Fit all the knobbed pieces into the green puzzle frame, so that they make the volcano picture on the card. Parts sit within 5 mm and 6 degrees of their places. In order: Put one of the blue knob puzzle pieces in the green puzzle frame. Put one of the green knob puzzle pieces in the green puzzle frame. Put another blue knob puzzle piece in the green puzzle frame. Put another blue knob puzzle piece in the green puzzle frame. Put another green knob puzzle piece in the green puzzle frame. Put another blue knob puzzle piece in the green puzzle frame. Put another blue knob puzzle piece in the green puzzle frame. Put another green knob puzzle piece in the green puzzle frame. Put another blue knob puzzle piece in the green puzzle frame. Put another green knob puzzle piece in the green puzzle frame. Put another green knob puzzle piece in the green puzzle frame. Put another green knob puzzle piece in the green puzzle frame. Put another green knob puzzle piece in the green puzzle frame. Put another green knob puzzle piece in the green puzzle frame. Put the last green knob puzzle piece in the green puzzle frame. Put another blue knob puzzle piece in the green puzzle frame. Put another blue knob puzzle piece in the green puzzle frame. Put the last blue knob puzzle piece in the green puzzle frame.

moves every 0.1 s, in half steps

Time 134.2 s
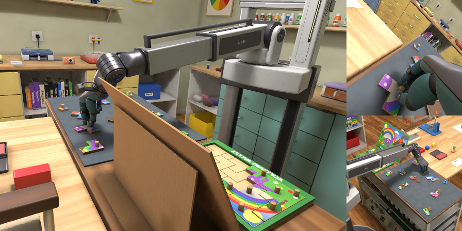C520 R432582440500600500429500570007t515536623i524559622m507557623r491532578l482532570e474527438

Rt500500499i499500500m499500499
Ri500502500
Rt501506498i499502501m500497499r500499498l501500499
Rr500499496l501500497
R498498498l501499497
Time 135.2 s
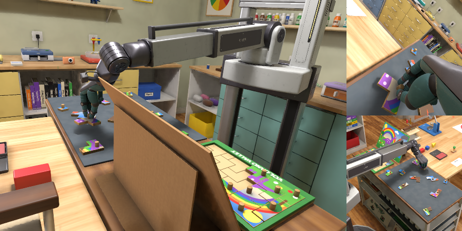C520 R434573438500600500424500565002t516540622i524562623m506553623r492530572l483531564e478519438

R548478475498464500500
R552492475498462500500
R552498475500462500500
R552500475500462498500
R552502477500462498500
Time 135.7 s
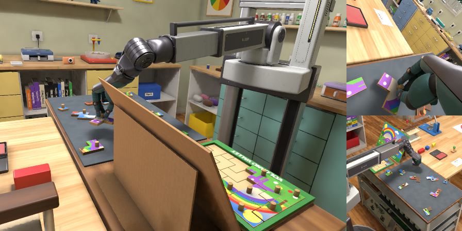C520 R448570432500600500407500536002t516540622i524562623m506553623r492530572l483531564e494516442

R554500476498462500500
R554500476498462500500
R554500478498462498500
R554500478500462498500
R554500478500462500500
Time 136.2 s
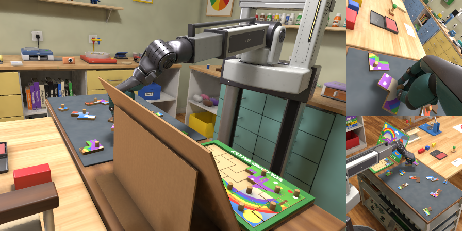C520 R463570425500600500400500500002t516540622i524562623m506553623r492530572l483531564e508516446

R554500480498462500500
R556500480498462498500
R554500478500462498500
R554500478500462498500
R554500478498462498500
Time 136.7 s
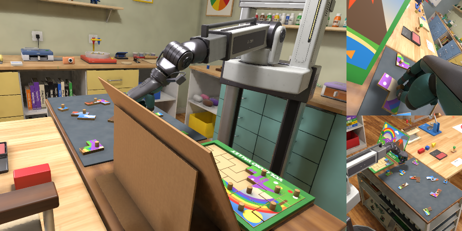C520 R478570419500600500406501466002t515540622i524562623m506553623r492530572l483531564e519516450

R554500478498462498500
R554500478500462498500
R552500479500462498500
R552502479500462498500
R554502476500462498500
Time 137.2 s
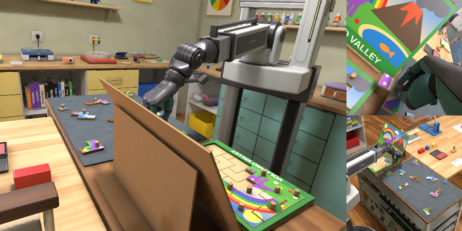C520 R492570413501600500424501435002t515540622i524562623m506553623r492530572l483531564e527515453

R554500474500462498500
R552500475500462496500
R550500475500462496500
R549502473500462498500
R549502471500462498500
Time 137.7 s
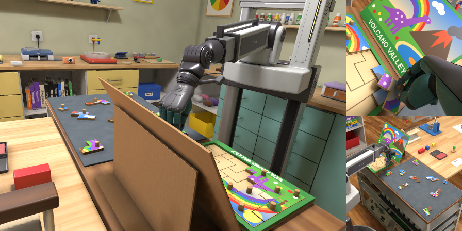C520 R507569406501600501451501413002t515540622i524562623m506553623r492530572l483531564e532515451

R549500471500460498500
R549500469500460498500
R549502467500462496500
R547502465500462496500
R547500465500462498500
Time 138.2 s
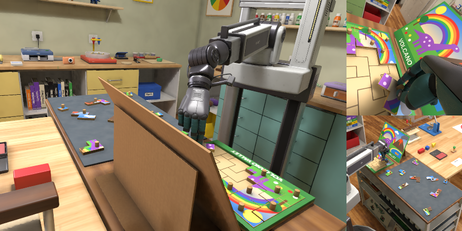C520 R520570398501600502485502401002t515540622i524562623m506553623r492530572l483531564e534515445

R544500463500462498500
R542500461500462498500
R542500457500460498500
R542500455500460498500
R542500455502462498500
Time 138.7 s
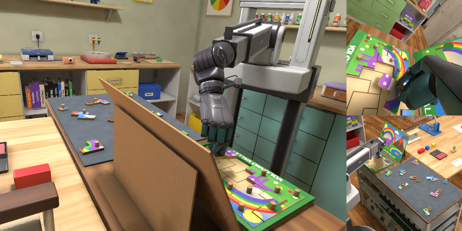C520 R532570387500600502521502402002t515540622i524562623m506553623r492530572l483531564e535515433

R539502454502462498500
R535504452500462498500
R532510455500466498500
R526518461500472498500
R519522472500480498500
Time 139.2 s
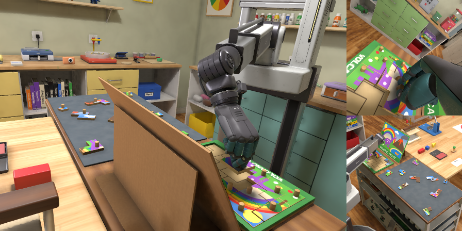C520 R542572375500600503551503414002t515540622i524562623m506553623r492530572l483531564e535518417

R508522483500488498500
R501514494
hold
hold
R498500500
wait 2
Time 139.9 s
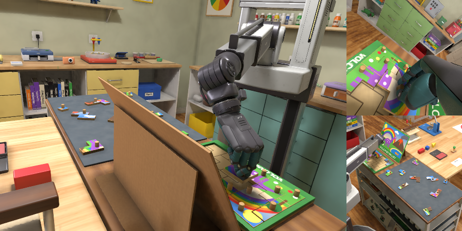C520 R543575372501600503556502417002t515540622i524562623m506553623r492530572l483531564e535520414

hold
R496500502
hold
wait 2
R494506501498506502500
R492512503496510502500
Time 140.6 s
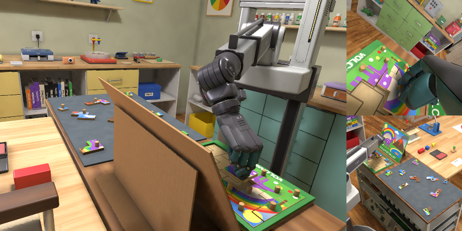C520 R542576373500600503554502416002t515540622i524562623m506553623r492530572l483531564e535521415

R494516503
R498518500
R498518500500502500500
R498516500
R498510496500500500500
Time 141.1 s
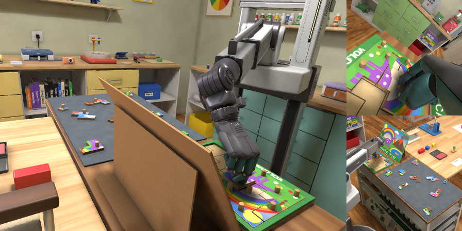C520 R542580373500600502551501414002t515540622i524562623m506553623r492530572l483531564e536525416

R499506492
R499504494
R498504498
R498502500
hold
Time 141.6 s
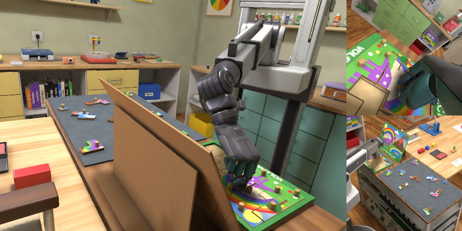C520 R542582372500600502551501414002t515540622i524562622m506553623r492530572l483531564e536526415

hold
Rt500502500i500499500r500500499
Rt500501500i500501500r500499500l499500500
Rt500499500m500501500r499500500l499500500
Ri500501500r500501500l501500500
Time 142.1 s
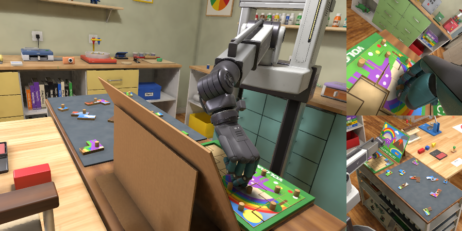C520 R542582372500600502551501414004t515539622i524563623m506553623r492529572l482531564e536526415

Rt500499500i500501500m500502500r500501500l501500500
Rt500498500i500501500m500502500
Rt500495500i500505500m500506500
Rt500491500i500509500m500512500r500500502l500501502
R498500500t500492500i500507500r500501503
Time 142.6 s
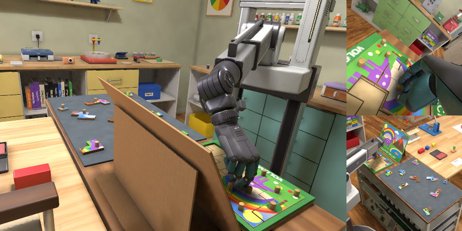C520 R542582372500600502551501414015t515534622i524568623m506560623r492530573l482531564e536526415

Rl500501502
Ri500504501r500501503l500501502
Rt500499500i500505501m500501500l500501505
R498492500i500506501
R498474500r500500501l500500503
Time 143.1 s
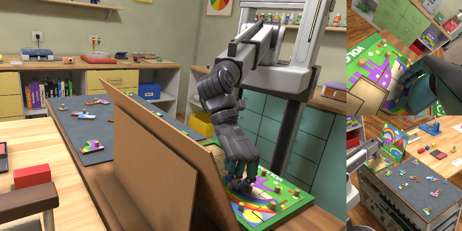C520 R542581372500600501552501414024t515529622i524569623m506567623r492531577l482533570e536526415

R491460513500498500500i500506500
R479454534500496500500
R464458560500494500500i500498500
R454472579500492500500i500496500
R445486590500492498500i500495500
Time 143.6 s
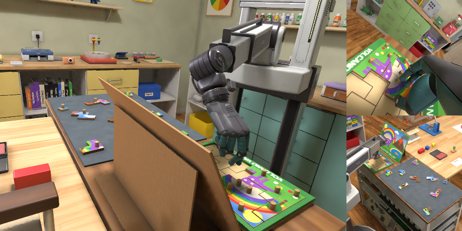C520 R536571383499600501555501417026t515528622i524573623m506567623r492531578l482532570e530517425

R443496594500492498500i500496500
R444500596500492500500i500497500
R444500596502492500500i500497500
R443502594502492500500
R443502594502492500500
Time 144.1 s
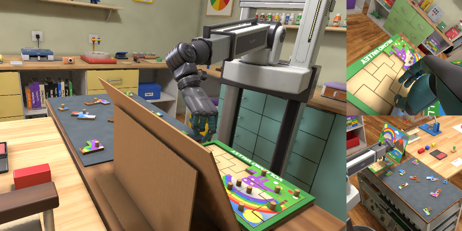C520 R522570409500600500561500421024t515528622i524567623m506567623r492531578l482532570e518516447

R443502594502490500500
R443504594502490500500
R447512588502492500500
R453520575502494500500
R466524556502494500500
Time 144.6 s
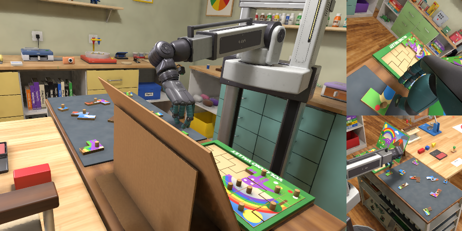C520 R508572433500600499566499425024t515528622i524567623m506567623r492531578l482532570e506518466

R477524534
R488520517
hold
hold
hold
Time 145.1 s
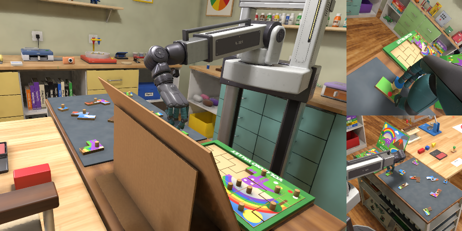C520 R505576438500600500568500426024t515528622i524567623m506567623r492531578l482532570e504521470

hold
R500510498
R500518500
R498524500
R498524500
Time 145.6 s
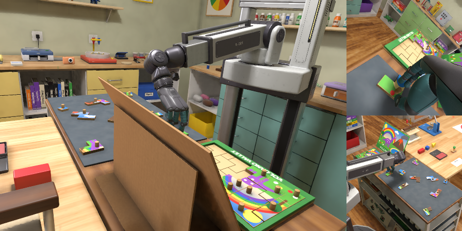C520 R505580438500600500568500426024t515528622i524567623m506567623r492531578l482532570e504524470

R500520498
R500512498
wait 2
R498500500
hold
Rt500501500i500497500m500499500
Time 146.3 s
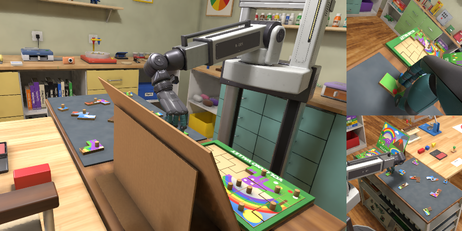C520 R505582438500600500568500426023t515528622i524567623m506567623r492531578l482532570e504526469

Rt500505500i500494499m500496500
Ri500494499m500496500
Rt500505500i500495499m500496500
Rt500504500i500498500m500496500
Rt500504500m500496500
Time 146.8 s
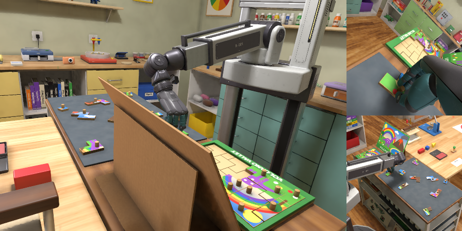C520 R505582438500600500568500426010t515535622i524560622m506561623r492531578l482532570e504526469

Rt500504500i500499500m500496500
Rt500504500i500497499m500496500
Rt500504500i500495499m500496500
Rt500499500i500501500m500495500
Rt500504498m500499499r500500499l501500499
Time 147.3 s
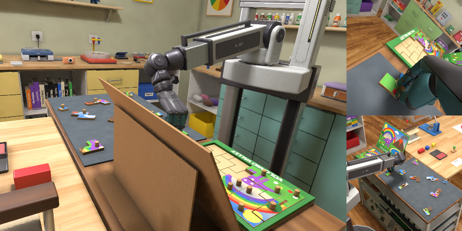C520 R506582438500600500568500426006t515537623i524559622m506556623r492531578l482532570e504526469

Rt500505498r500499496l501499497
R498498500t500507498i499498499m500499499l501499497
R498482500r500499496l501499497
R500464498500502500500t500504499i499496499r500499496l501500497
R499452488500510500500r500499496
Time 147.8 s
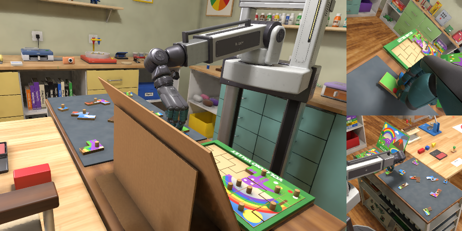C520 R506577437500600500567500425004t515539622i524560622m506556623r492530573l483531565e504523470

R498450476500520500500t501504499
R497464466500528500500
R498480460500534500500
R500492458500538500500
R502498460498538500500
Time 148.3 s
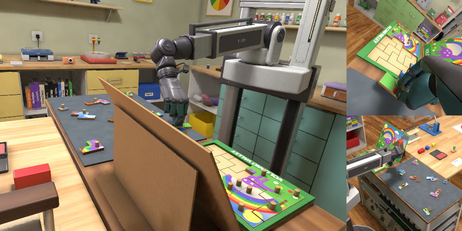C520 R505570428500600501542501409004t515539622i524560622m506556623r492530572l483531564e509516467

R502502464498538500500
R504502465498538500500
R507502467500540500500
R507500469500540500500
R509500471498538500500
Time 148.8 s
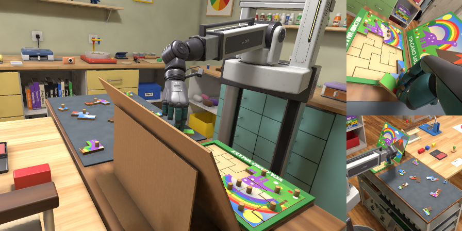C520 R507570419501600501508500400004t515539622i524560622m506556623r492530572l483531564e518516463

R511500473498538500500
R511502475500538500500
R513500474500538500500
R514500476500538500500
R514500480500538500500
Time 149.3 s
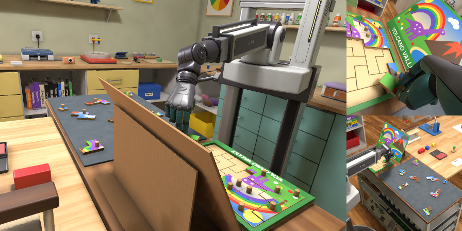C520 R510570412501600500472501404004t515539622i524560622m506556623r492530572l483531564e529516459

R516500480500538500500
R518500480498538502500
R518500482498538502500
R520500484500538500500
R521500486500538498500
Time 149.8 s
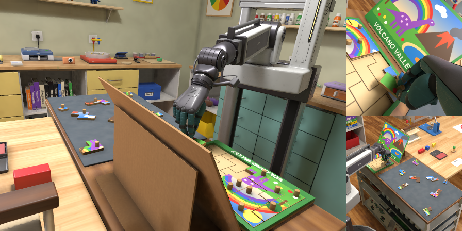C520 R515570408501600499444500417004t515539622i524560622m506556623r492530572l483531564e541516454

R521500488500538500500
R521500488500538500500
R523500488500538500500
R523500488500538500500
R523500490500538500500
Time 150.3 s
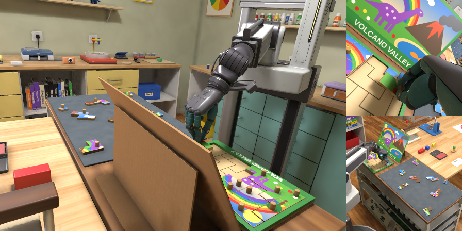C520 R522570404500600499416500445004t515539622i524560622m506556623r492530572l483531564e552516446

R525502491500538498500
R525502491500538498500
R525500491500538500500
R525500491502538500500
R525500493502538498500
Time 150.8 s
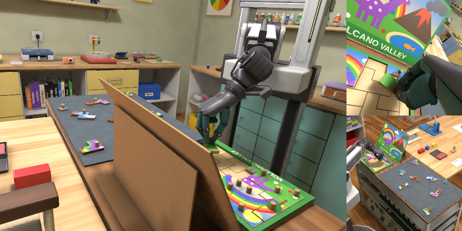C520 R529570402500600499402500478004t515539622i524560622m506556623r492530572l483531564e562516437

R525500493500538498500
R528500495500538500500
R528502495502538500500
R528502495502538500500
R528500495500538498500
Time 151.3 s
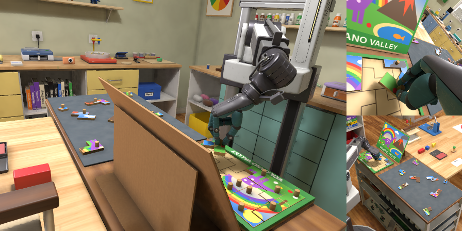C520 R537570401499600498401500514004t515539622i524560622m506556623r492530572l483531564e570516427

R528500495500538498500
R528500495502538498500
R528502495502538498500
R528502495500538500500
R526500495500538500500
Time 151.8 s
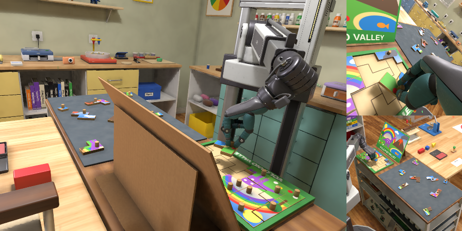C520 R545570399498600498412500547004t515539622i524560622m506556623r492530572l483531564e576516416

R528500495502538498500
R526502495502538498500
R526504495500536498500
R523510494500532498500
R519516494500528498500
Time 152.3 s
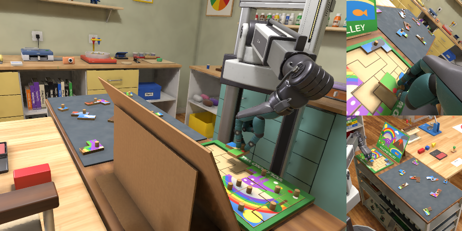C520 R552572398498600498432500573004t515539622i524560622m506556623r492530572l483531564e578517407

R514522497500520500500
R506522499500512500500
R502514500
R498504500502502498500
R498500500
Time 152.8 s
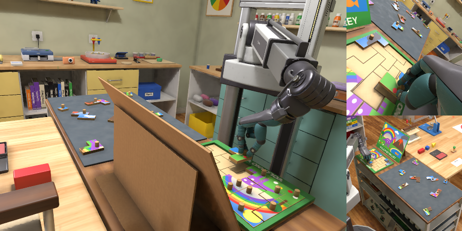C520 R554575398498600499439500579004t515539622i524560622m506556623r492530572l483531564e578521403

hold
hold
R500506498500498498500
R500514498502498496500
R500518498
R498518500
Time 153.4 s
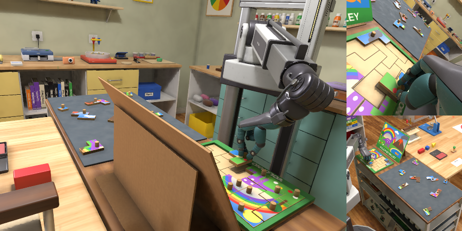C520 R555578397500600500438500578004t515539622i524560622m506556623r492530572l483531564e578523403

R498518500
R498516500
R502510500
R504506502
R502504502t500504499
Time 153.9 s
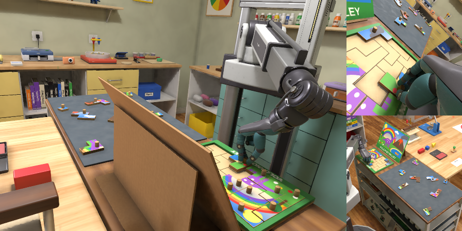C520 R555581398500600500438500578004t515539622i524560622m506556623r492530572l483531564e579526403

R500504502
hold
hold
R498500500
hold
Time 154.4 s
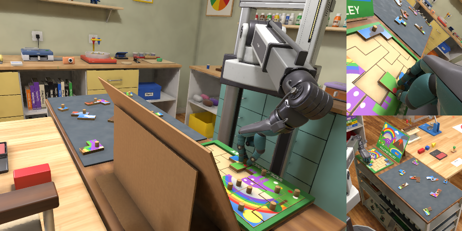C520 R556582398500600500438500578004t515539622i524560622m506556623r492530572l483531564e579526403

Rt500503499i500498500
Rt500501500i500499500m500499500
Rt500499500i499500500m500501500r500501500
Ri500501500r500501500
Rt500499500i500501500m500502500r500499500
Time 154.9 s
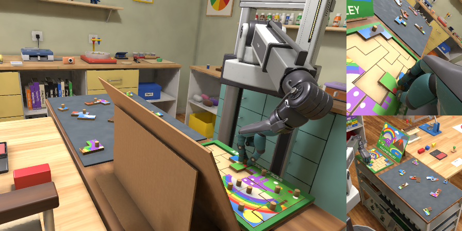C520 R555582398500600500438500578006t515538623i523561623m506557623r492530572l483531564e579526403

Rt500499500i500502500r500499500
Rt500497500i500503500m500503500
Rt500492500i500507500m500508500r500501501l500500502
Rt500491500i500508500m500508500r499501503
Rm500506500l500500502
